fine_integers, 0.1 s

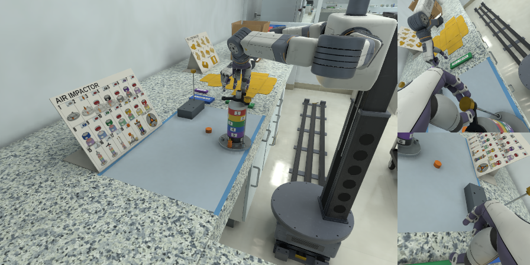R 540 -109 114, 0 0 -100, 66 75 0, 37, tips 15 11 125, 15 82 125, 6 44 74, -10 40 66, -21 39 60. L 442 216 232, 0 0 -100, 3 100 0, 20, tips 16 -30 124, 24 -64 125, 6 -65 125, -10 -43 56, -22 -42 51. Base. Camera 390 1183 567, 21 -84 -49, -97 -24 0
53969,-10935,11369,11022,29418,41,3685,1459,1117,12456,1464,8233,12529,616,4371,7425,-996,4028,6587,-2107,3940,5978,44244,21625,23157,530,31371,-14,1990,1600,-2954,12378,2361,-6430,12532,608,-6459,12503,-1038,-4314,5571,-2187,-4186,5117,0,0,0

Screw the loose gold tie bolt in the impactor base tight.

53972,-10943,11356,11024,29426,52,3675,1455,1126,12457,1469,8226,12530,618,4373,7435,-999,4025,6539,-2166,3949,5942,44326,21575,23162,7857,30393,36,488,1623,-4530,11891,2241,-5672,12323,601,-5757,12225,-1020,-4272,5561,-2124,-4110,5150,-2,11,-1
